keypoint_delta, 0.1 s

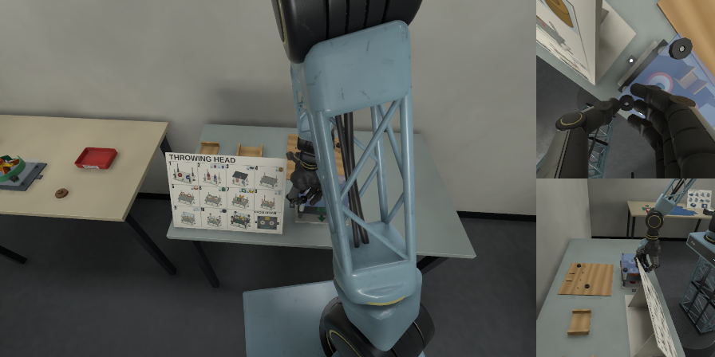R 126 741 498, 0 100 0, 83 0 56, 20, tips 0 -21 174, 30 16 176, 0 23 178, -30 15 176. Base. Camera 1713, 0 79 62, 100 0 0

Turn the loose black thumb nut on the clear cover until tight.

R500501500508500520492500481t500508497i500499500m500490497r500500500 B500500500
